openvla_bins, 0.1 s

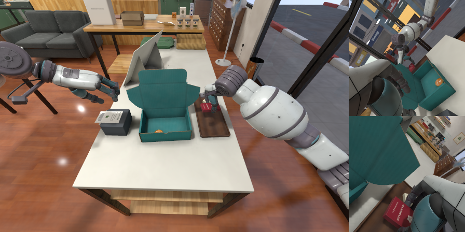R 194 -55 720, 16 65 74, -13 -73 67, 48, tips 21 24 153, 30 93 154, 6 93 154. L -264 -69 538, 22 37 90, -96 24 13, 40, tips 22 -28 153, 30 -88 155, 6 -88 154. Base. Head 0 47. Camera 1373, 0 -68 -73

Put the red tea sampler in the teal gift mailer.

130 130 118 128 117 116 71 128 127 128 128 129 128 128 128 128 128 128 128 128 128 128 84 128 128 128 128 128 128 128 128 128 128 128 128 128 128
